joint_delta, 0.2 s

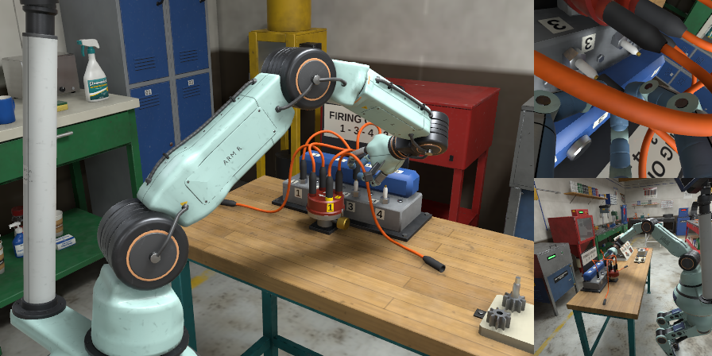R joints 24 37 74 65 78 -118, 607 -42 954, 31 79 -53, 22 48 85, 20, tips 0 -24 147, 13 3 147, -15 4 148. Torso joints 163. Base. Camera -488 -601 1392, 74 57 -36, 61 -80 -2

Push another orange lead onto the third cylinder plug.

R499506504503495491485t500500500i485499493m517497492
